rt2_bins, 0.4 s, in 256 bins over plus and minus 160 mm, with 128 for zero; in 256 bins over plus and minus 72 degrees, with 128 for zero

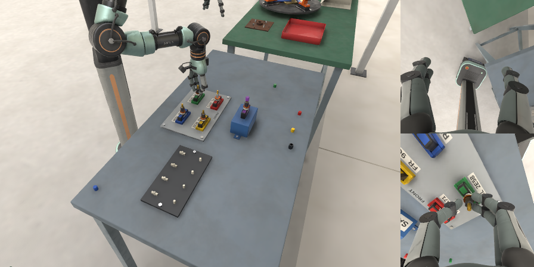R 222 -292 885, 0 0 -100, -23 97 0, 16, tips 0 -17 146, 12 16 147, -12 16 146. L 509 258 994, 0 0 -100, 31 -95 0, 126, tips 0 75 145, 12 -74 147, -12 -74 147. Base. Camera -73 -1148 1512, 24 67 -70, 94 -34 0

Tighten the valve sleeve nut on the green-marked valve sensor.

0 129 129 129 128 127 185 255 128 136 128 128 125 128 128 121 129 128 128 128 128 128 128 0 128 128 128 128 128 128 128 128 128 128 128 128
